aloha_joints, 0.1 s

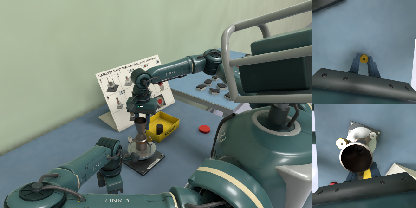R joints 108 17 -103 84 -72 85 -56, 484 -37 140, -1 0 -100, 86 50 0, 28. L joints 108 49 -121 118 -88 69 -54, 395 205 25, 1 1 -100, -87 49 0, 22. Torso joints 357. Base. Camera -29 497 672, 55 -67 -50, -77 -64 0
[1.885, 0.854, -2.119, 2.060, -1.536, 1.207, -0.941, 0.20, 1.882, 0.290, -1.797, 1.465, -1.253, 1.477, -0.971, 0.26, 0.357, 0.000, 0.000, 0.000]

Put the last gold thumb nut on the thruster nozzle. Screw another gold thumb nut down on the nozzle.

[1.952, 0.876, -2.072, 2.074, -1.459, 1.282, -0.963, 0.11, 1.887, 0.298, -1.792, 1.506, -1.256, 1.464, -0.939, 0.25, 0.357, 0.000, 0.000, 0.000]
